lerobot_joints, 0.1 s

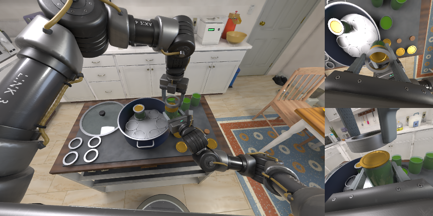R joints 36 24 -82 123 51 -52 -166, 537 -27 214, 88 43 -21, 44 -90 1, 68. L joints 116 -8 -113 76 -70 31 158, 537 -27 300, 0 0 -100, -29 -96 0, 72. Torso joints 810. Camera 130 3 685, 68 3 -73, 4 -100 0
{"right_j1.pos": 36.1, "right_j2.pos": 24.2, "right_j3.pos": -81.7, "right_j4.pos": 122.6, "right_j5.pos": 51.3, "right_j6.pos": -51.6, "right_j7.pos": -165.9, "right_grip.pos": 62, "left_j1.pos": 115.9, "left_j2.pos": -7.9, "left_j3.pos": -112.7, "left_j4.pos": 76.5, "left_j5.pos": -70.2, "left_j6.pos": 30.9, "left_j7.pos": 158.0, "left_grip.pos": 65, "t1.pos": 809.8}

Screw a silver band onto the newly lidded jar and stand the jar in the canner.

{"right_j1.pos": 36.1, "right_j2.pos": 24.2, "right_j3.pos": -81.6, "right_j4.pos": 122.6, "right_j5.pos": 51.3, "right_j6.pos": -51.5, "right_j7.pos": -165.9, "right_grip.pos": 53, "left_j1.pos": 113.7, "left_j2.pos": -7.7, "left_j3.pos": -113.2, "left_j4.pos": 76.9, "left_j5.pos": -69.4, "left_j6.pos": 28.7, "left_j7.pos": 158.4, "left_grip.pos": 57, "t1.pos": 809.9}
